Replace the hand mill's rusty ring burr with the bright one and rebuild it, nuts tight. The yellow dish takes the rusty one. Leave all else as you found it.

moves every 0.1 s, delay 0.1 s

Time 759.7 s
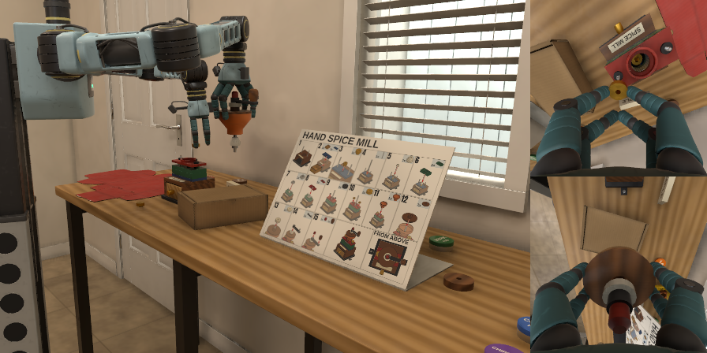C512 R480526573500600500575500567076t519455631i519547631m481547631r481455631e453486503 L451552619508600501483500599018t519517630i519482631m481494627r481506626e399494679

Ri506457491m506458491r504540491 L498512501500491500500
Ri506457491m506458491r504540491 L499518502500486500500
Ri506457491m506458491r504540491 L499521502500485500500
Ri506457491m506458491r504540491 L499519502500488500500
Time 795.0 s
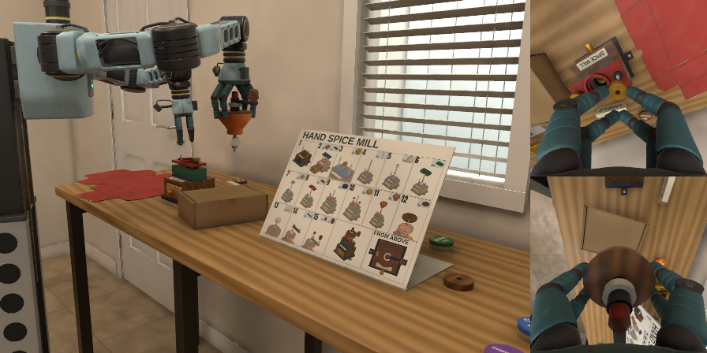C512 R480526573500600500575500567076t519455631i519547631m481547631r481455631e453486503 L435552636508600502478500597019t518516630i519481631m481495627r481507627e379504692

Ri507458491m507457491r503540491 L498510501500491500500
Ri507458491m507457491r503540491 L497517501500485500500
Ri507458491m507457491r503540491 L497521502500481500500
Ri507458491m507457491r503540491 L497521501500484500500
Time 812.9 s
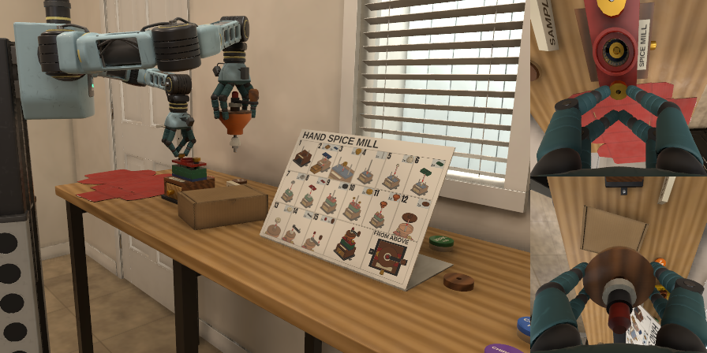C512 R480526573500600500575500567076t519455631i519547631m481547631r481455631e453486502 L429563639497600507409500458019t519517631i519482631m481494627r481506627e381498692

Ri508458491m508457491r503540491 L510499501501582500500e502493500
Ri508458491m508457491r503540491 L510499498501581500500t499490496i501519492m500506497r500494497e504491499
Ri508458491m508457491r503540491 L508499497501566500500i501518492
Ri508458491m508457491r503540491 L505499497500542500500i501518492r500495497
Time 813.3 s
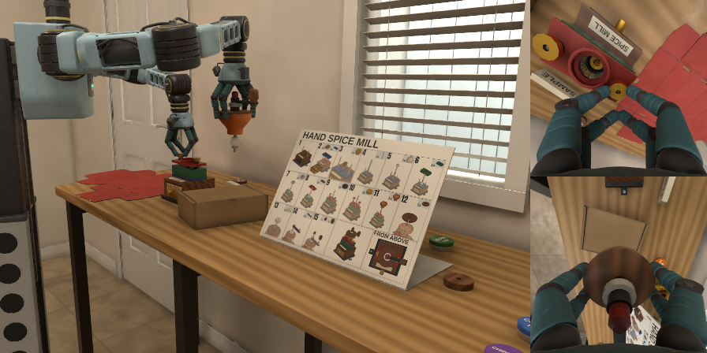C512 R480526573500600500575500567076t519455631i519547631m481547631r481455631e453486502 L433563639504600507410500544019t519517631i519482631m481494627r481506627e381495692

Ri508458491m508457491r503540491 L501499499t500489496i501519492r500494497
Ri508458491m508457491r503540491
Ri508458491m508457491r503540491
Ri508458491m508457491r503540491
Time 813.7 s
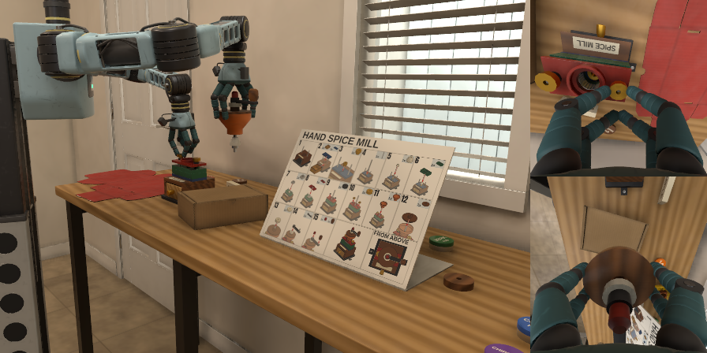C512 R480526573500600500575500567076t519455631i519547631m481547631r481455631e453486503 L434563638505600506425500566019t519517631i519482631m481494627r481506627e381495692

Ri508458491m508457491r503540491
Ri508458491m508457491r503540491 Lt500492497i501514495m500505498r500495498
Ri508458491m508457491r503540491 L498499501500497500500t500498499i500504499m500501499r500499499
Ri508458491m508457491r503540491 L498499501500490500500t500501500i500499500m500499500r500501500
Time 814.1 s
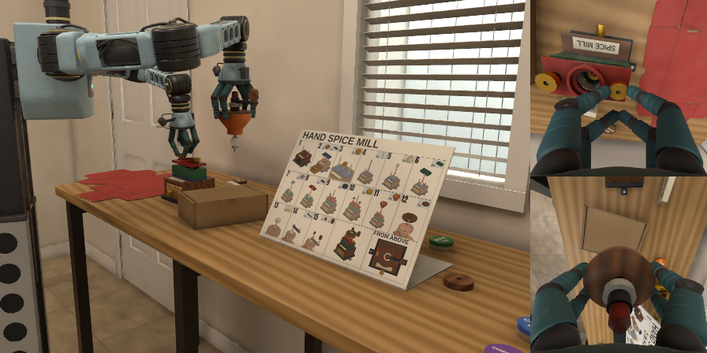C512 R480526573500600500575500567076t519455631i519547631m481547631r481455631e453486503 L434563638505600506425500566019t519517631i519482631m481494627r481506627e381495692

Ri508458491m508457491r503540491 L495499503500469500500t500503500i500497500m500497500r500503500
Ri508458491m508457491r503540491 L492500503500448500500t500505500i500495499m500495500r500505500
Ri508458491m508457491r503540491 L489500503500431500500
Ri508458491m508457491r503540491 L487500501500424500500
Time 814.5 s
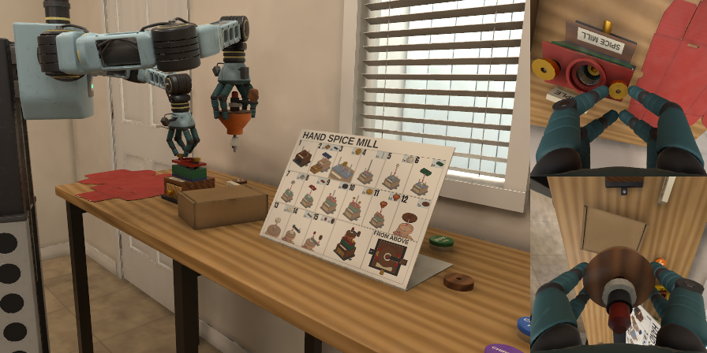C512 R480526573500600500575500567076t519455631i519547631m481547631r481455631e453486503 L433563639503600507407500536027t519521631i519478631m481491627r481510627e381496692

Ri508458491m508457491r503540491 L487499499500421500500t499500500i500500501m500492502r500508502
Ri508458491m508457491r503540491 L487499496500421500500m500491503r500509503
Ri508458491m508457491r503540491 L488500494500420500500m500490503r500509503e500505499
Ri508458491m508457491r503540491 L489500492500420500500t500500501r500507502
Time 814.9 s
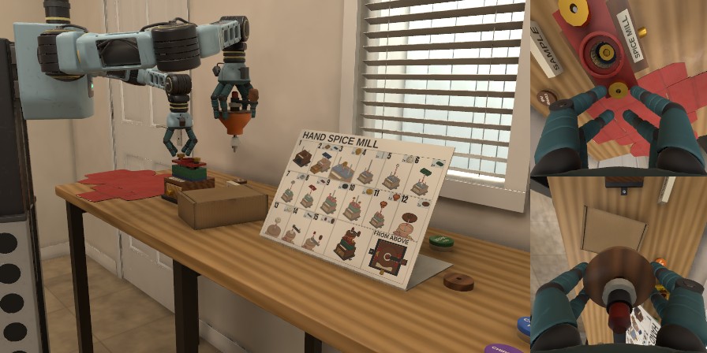C512 R480526573500600500575500567076t519455631i519547631m481547631r481455631e453486503 L429563639496600507412500453029t518522631i519477631m481483629r481517629e380499692

Ri508458491m508457491r503540491 L492500490500420500500
Ri508458491m508457491r503540491 L494499488500420500500m500497501r500503501
Ri508458491m508457491r503540491 L497499488500420500500
Ri508458491m508457491r503540491 L499499488500420500500
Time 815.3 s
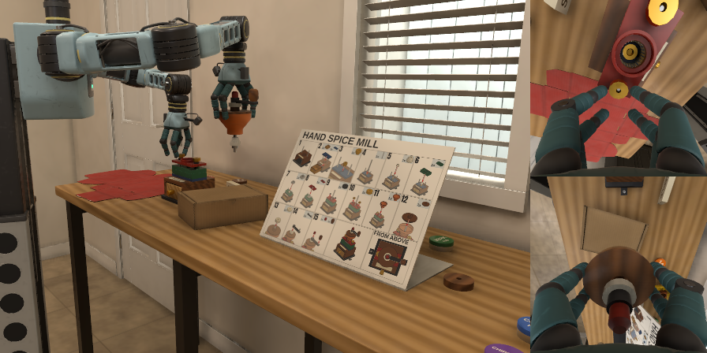C512 R480526573500600500575500567076t519455631i519547631m481547631r481455631e453486503 L426563636492600501480500402029t518523632i519477632m481478631r481522631e380501692

Ri508458491m508457491r503540491 L502499488500420500500
Ri508458491m508457491r503540491 L504500489500420500500e500505499
Ri508458491m508457491r503540491 L506500491500420500500e500504499
Ri508458491m508457491r503540491 L508500493500420500500e500504499
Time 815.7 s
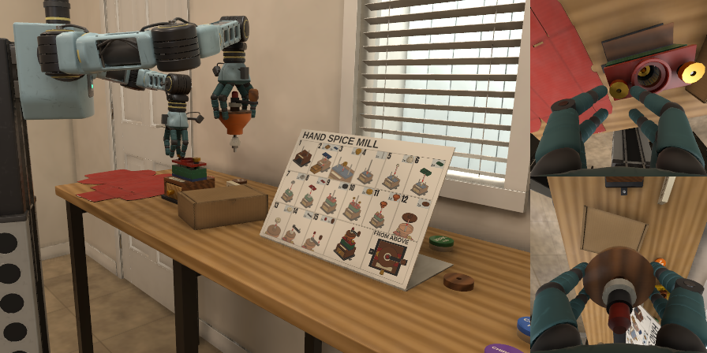C512 R480526573500600500575500567076t519455631i519547631m481547631r481455631e453486503 L427563632494600495563500422029t518523632i519477632m481477631r481523631e380503692

Ri508458491m508457491r503540491 L509499495499420500500e499505499
Ri508458491m508457491r503540491 L510499497499420500500e499505499
Ri508458491m508457491r503540491 L510499500499420500500
Ri508458491m508457491r503540491 L510499502500420500500
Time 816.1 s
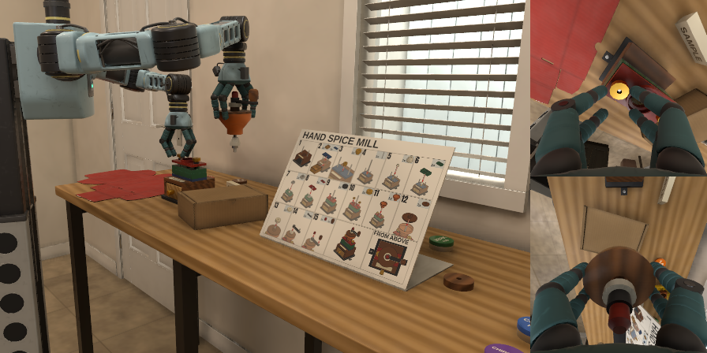C512 R480526573500600500575500567076t519455631i519547631m481547631r481455631e453486503 L431563630500600491600500499029t518523632i519477632m481477631r481523631e379504692

Ri508458491m508457491r503540491 L509500505500420500500
Ri508458491m508457491r503540491 L508500507500420500500
Ri508458491m508457491r503540491 L506500509500420500500
Ri508458491m508457491r503540491 L504499509500426500500e501503499
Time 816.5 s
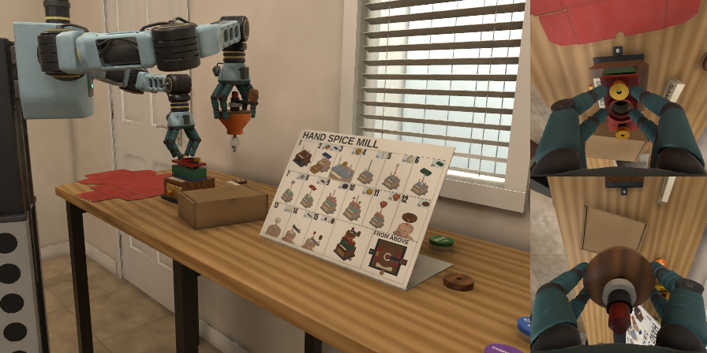C512 R480526573500600500575500567076t519455631i519547631m481547631r481455631e453486502 L434563632506600494565500576029t518523632i519477632m481477631r481523631e379506691

Ri508458491m508457491r503540491 L502499506500447500500e501501500
Ri508458491m508457491r503540491 Le502501499
Ri508458491m508457491r503540491
Ri508458491m508457491r503540491
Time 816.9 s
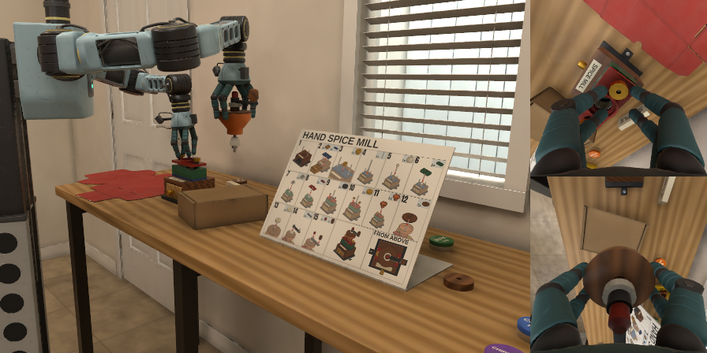C512 R480526573500600500575500567076t519455631i519547631m481547631r481455631e453486503 L435563634508600499515500599029t518523632i519477632m481477631r481523631e379507691

Ri508458491m508457491r503540491
Ri508458491m508457491r503540491 Lt500498499i500502499m500501500r500499500
Ri508458491m508457491r503540491 L498500500500501500500t500494499i500506499m500505500r500495500
Ri508458491m508457491r503540491 L498500500500503500500
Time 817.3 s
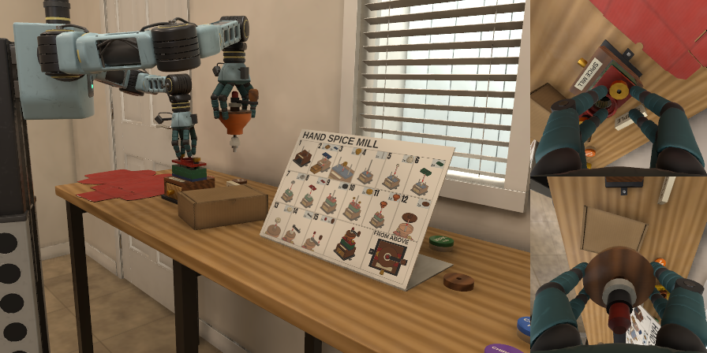C512 R480526573500600500575500567076t519455631i519547631m481547631r481455631e453486503 L435563634508600499514500599026t518521631i519479631m481478631r481522631e379507691

Ri508458491m508457491r503540491 L498500497500519500500t500495500i500505500m500505500r500495500
Ri508458491m508457491r503540491 L497500494500542499500t500499500i500501500m500501500r500499500
Ri508458491m508457491r503540491 L495500491500563499500t500495498i500509497m500508497r500492497
Ri508458491m508457491r503540491 L492500490500574499500t500490496i500517493m500514494r500486494
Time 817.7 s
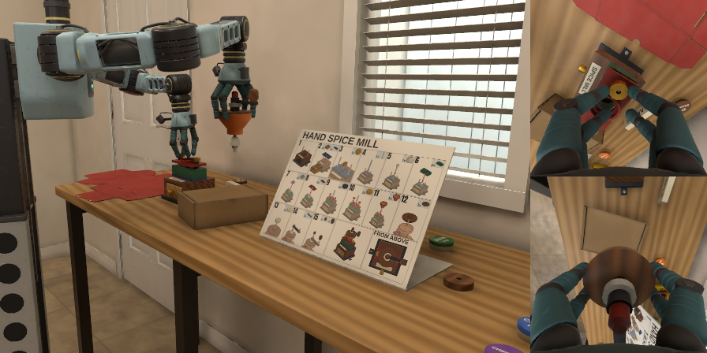C512 R480526573500600500575500567076t519455631i519547631m481547631r481455631e453486503 L435563633508600496547500588021t518519631i519481631m481482631r481517631e379506691

Ri508458491m508457491r503540491 L490499491500578500500t500488495i500520492m500517493r500483493
Ri508458491m508457491r503540491 L489499493500580500500e503492501
Ri508458491m508457491r503540491 L487499495500580500500t500487495i500519492m500508497r500492497
Ri508458491m508457491r503540491 L487499498500580500500
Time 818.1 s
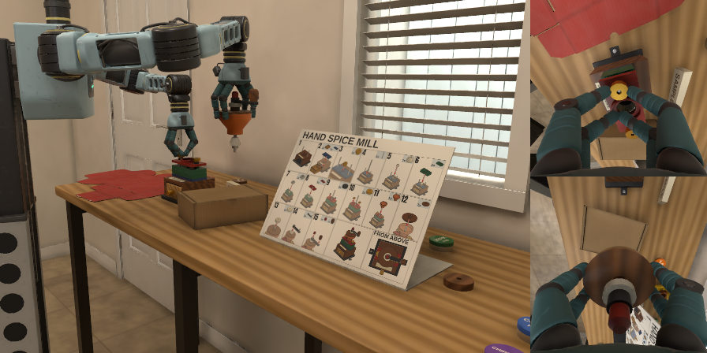C512 R480526573500600500575500567076t519455631i519547631m481547631r481455631e453486503 L432563631502600492598500522019t519518630i519483630m481494626r481506626e379504692

Ri508458491m508457491r503540491 L486499500500580500500
Ri508458491m508457491r503540491 L487499503500580500500
Ri508458491m508457491r503540491 L488499505500580500500
Ri508458491m508457491r503540491 L489499508500581500500
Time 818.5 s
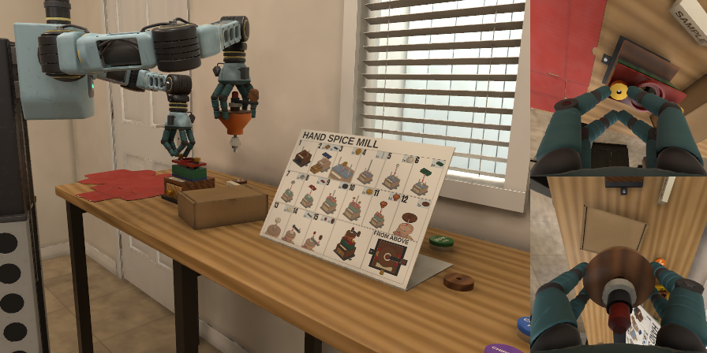C512 R480526573500600500575500567076t519455631i519547631m481547631r481455631e453486502 L428563631495600493579500439019t519518630i519483630m481494627r481506627e380503692

Ri508458491m508457491r503540491 L491499509500581500500e503492500
Ri508458491m508457491r503540491 L493499510500580500500e503491500
Ri508458491m508457491r503540491 L496500511500580500500
Ri508458491m508457491r503540491 L499501511500580500500
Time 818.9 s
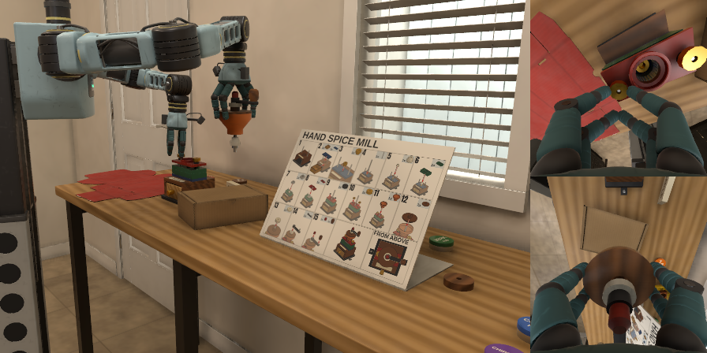C512 R480526573500600500575500567076t519455631i519547631m481547631r481455631e453486502 L427563635492600499504500400019t519518630i519483630m481494627r481506627e380501692

Ri508458491m508457491r503540491 L501501511500579500500
Ri508458491m508457491r503540491 L503501510500576500500
Ri508458491m508457491r503540491 L505501509500574500500
Ri508458491m508457491r503540491 L506501507500572500500
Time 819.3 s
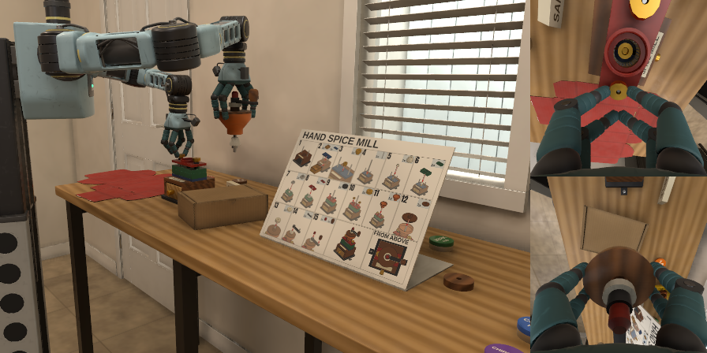C512 R480526573500600500575500567076t519455631i519547631m481547631r481455631e453486502 L428563638494600506428500431019t519517630i519482631m481494627r481506627e380499692

Ri508458491m508457491r503540491 L505501505501558499500
Ri508458491m508457491r503540491 L503500503501537499500
Ri508458491m508457491r503540491
Ri508458491m508457491r503540491 L499500501500506500500
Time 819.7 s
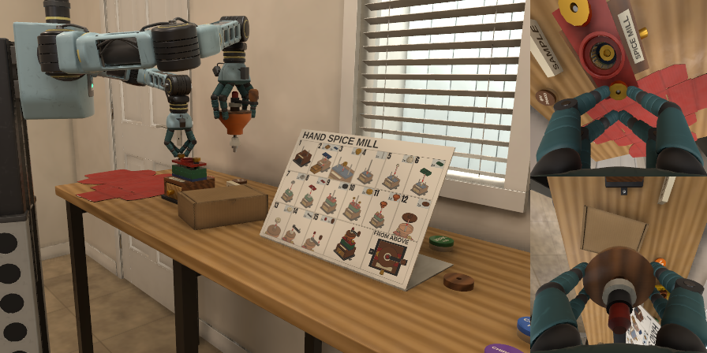C512 R480526573500600500575500567076t519455631i519547631m481547631r481455631e453486502 L430563639498600508403501475019t519517630i519482631m481494627r481506627e381498692

Ri508458491m508457491r503540491
Ri508458491m508457491r503540491
Ri508458491m508457491r503540491
Ri508458491m508457491r503540491
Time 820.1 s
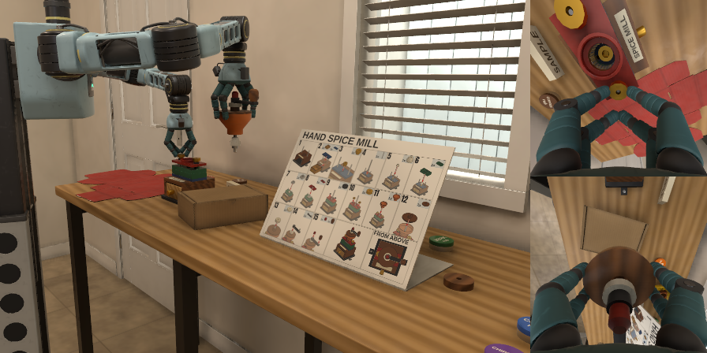C512 R480526573500600500575500567076t519455631i519547631m481547631r481455631e453486502 L430563639498600508403500476019t519517630i519482631m481494627r481506627e380498692

Ri508458491m508457491r503540491
Ri508458491m508457491r503540491 L499501501500502500500
Ri508458491m508457491r503540491 L499501501500507500500
Ri508458491m508457491r503540491 L501500501501518500500e503497499
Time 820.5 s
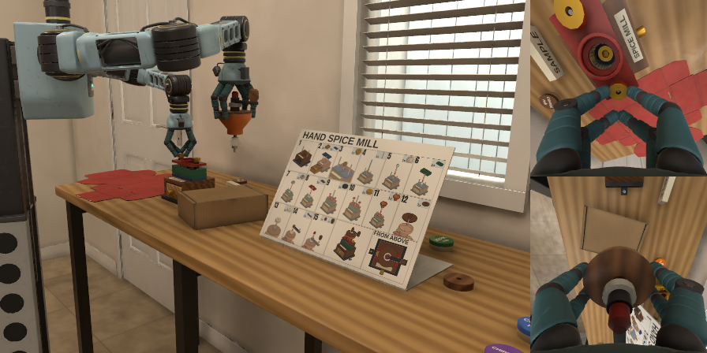C512 R480526573500600500575500567076t519455631i519547631m481547631r481455631e453486502 L430563639498600508402500479019t519517630i519482631m481494627r481506627e380498692

Ri508458491m508457491r503540491 L502500501501525500500
Ri508458491m508457491r503540491 L502500501501521500500
Ri508458491m508457491r503540491
Ri508458491m508457491r503540491 L499501501500505500500
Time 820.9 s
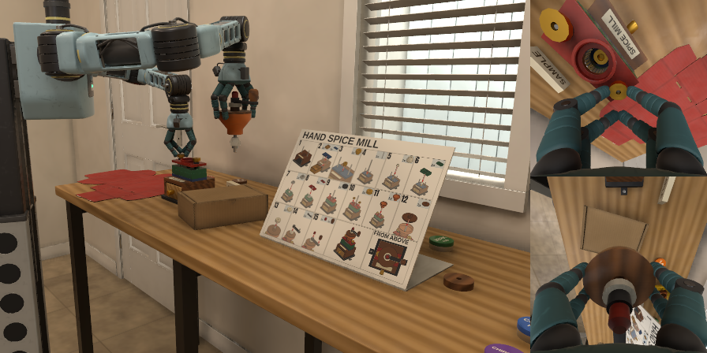C512 R480526573500600500575500567076t519455631i519547631m481547631r481455631e453486503 L431563639500600509400500500019t519517630i519482631m481494627r481506627e381497692

Ri508458491m508457491r503540491
Ri508458491m508457491r503540491
Ri508458491m508457491r503540491 Lt500490497i501518493m500506498r500495498
Ri508458491m508457491r503540491 L498500500500498500500t500495499i500509498m500502499r500498499
Ri508458491m508457491r503540491 L498500500500495500500t500501500i500499500m500499500r500501500
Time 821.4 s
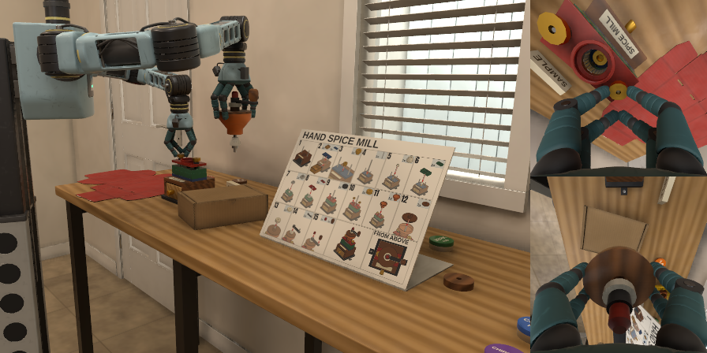C512 R480526573500600500575500567076t519455631i519547631m481547631r481455631e453486503 L431563639500600508400500502019t519517630i519482631m481494627r481506627e381497692

Ri508458491m508457491r503540491 L495500500500481500500t500502500i500497500m500497500r500502500
Ri508458491m508457491r503540491 L493501499500463500500t500504500i500496500m500496500r500504500
Ri508458491m508457491r503540491 L491500498500448500500
Ri508458491m508457491r503540491 L490500496500439500500t500501500
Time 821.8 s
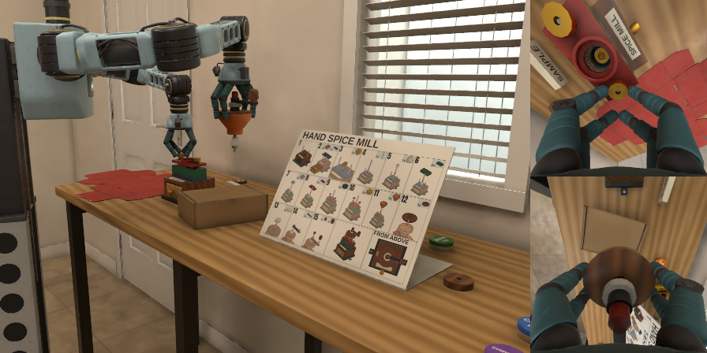C512 R480526573500600500575500567076t519455631i519547631m481547631r481455631e453486503 L430564639498600508402500478025t519520630i519479631m481491627r481509627e381498692

Ri508458491m508457491r503540491 L491499494500436500500t500501500m500492502r500508502e501502499
Ri508458491m508457491r503540491 L491500493500435500500m500490503r500510503
Ri508458491m508457491r503540491 L493499492500435500500t500502500m500490503r500510503
Ri508458491m508457491r503540491 L494499491500435500500m500492502r500508502
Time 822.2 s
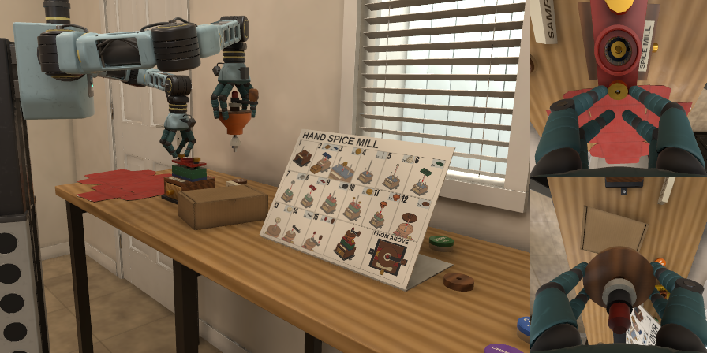C512 R480526573500600500575500567076t519455631i519547631m481547631r481455631e453486503 L427564638494600505439500421028t519522630i519477631m481484629r481516629e380499692

Ri508458491m508457491r503540491 L496499493500449500500
Ri508458491m508457491r503540491 L498500495500468500500t500500501m500497501r500503501
Ri508458491m508457491r503540491 Lt500500501
Ri508458491m508457491r503540491
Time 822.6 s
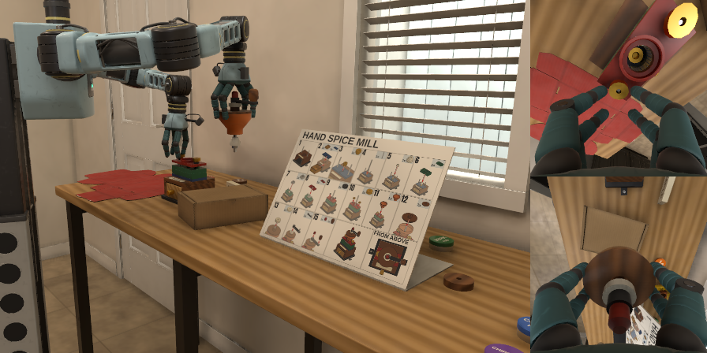C512 R480526573500600500575500567076t519455631i519547631m481547631r481455631e453486503 L426564636492600501487500401029t519523631i519477631m481478631r481522630e380501692

Ri508458491m508457491r503540491
Ri508458491m508457491r503540491
Ri508458491m508457491r503540491 L498499500t500494500i500505500m500505500r500496500
Ri508458491m508457491r503540491 L498499500500503500500
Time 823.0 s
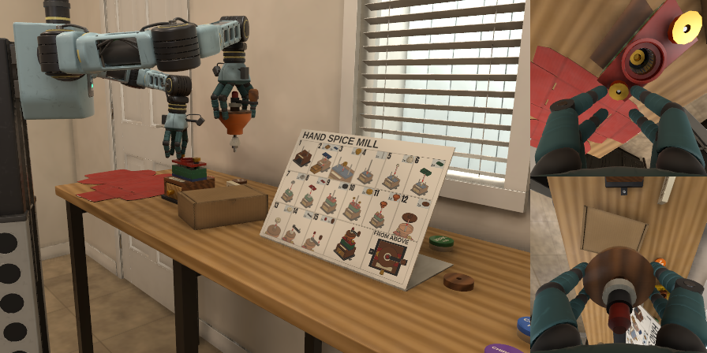C512 R480526573500600500575500567076t519455631i519547631m481547631r481455631e453486503 L426564635492600501489500401029t519523631i519477631m481477631r481523631e380501692

Ri508458491m508457491r503540491 L499499502500511500500t500494500r500495500
Ri508458491m508457491r503540491 L500499504500530500500t500499499i500501500m500504500r500496500
Ri508458491m508457491r503540491 L501499507500549500500t500495498i500506498m500505498r500495498
Ri508458491m508457491r503540491 L503500508500563499500t500490496i500514495m500512496r500489496
